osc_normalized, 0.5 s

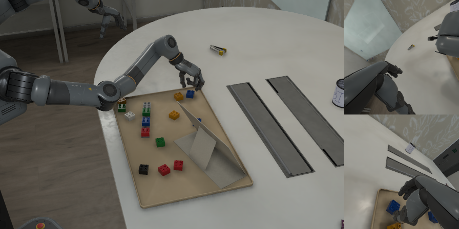R 733 -416 1120, -1 0 -100, 50 -87 0, 41, tips 17 18 124, 26 75 125, 6 76 125, -13 40 67. L 601 -83 1312, 0 0 -100, -100 0 0, 96, tips 17 13 122, 29 -106 123, 6 -107 125, -18 -107 121. Camera -498 -1458 2225, 57 54 -62, 68 -73 0

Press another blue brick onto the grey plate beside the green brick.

[-0.002, -0.001, -0.191, 0.000, 0.000, 0.000, 0.36, 0.001, 0.030, 0.000, -0.007, -0.037, 0.000, 0.000, -0.032, 0.000, 0.000, 0.000, 0.000, 0.000, 0.000, 0.000, 0.000, 0.000, 0.000, -1.00, 0.000, 0.000, 0.000, 0.000, 0.000, 0.000, 0.000, 0.000, 0.000, 0.000, 0.000, 0.000]
